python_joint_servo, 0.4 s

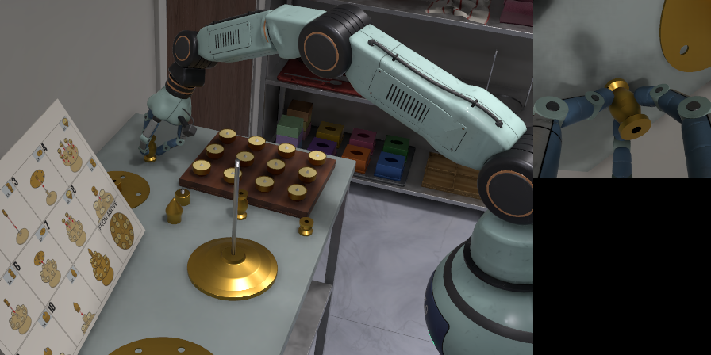R joints 37 61 50 26 47 -55, 620 -402 35, 38 3 -92, 92 6 38, 23, tips 0 -17 146, 18 11 146, -18 10 146. Torso joints 279. Base. Camera 394 942 901, -2 -82 -57, -100 -2 6
arm.servo_j([0.641, 1.068, 0.879, 0.451, 0.827, -0.955])
arm.gripper.move(0.023)
arm.move_thumb(0.000, -0.017, 0.146)
arm.move_index(0.018, 0.011, 0.146)
arm.move_middle(-0.018, 0.010, 0.146)
torso.move(0.279)
base.move(0.000, 0.000, 0.000)

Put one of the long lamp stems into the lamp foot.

arm.servo_j([0.640, 0.916, 1.023, 0.467, 0.851, -1.022])
arm.gripper.move(0.009)
arm.move_thumb(0.000, -0.009, 0.142)
arm.move_index(0.007, 0.004, 0.141)
arm.move_middle(-0.007, 0.005, 0.140)
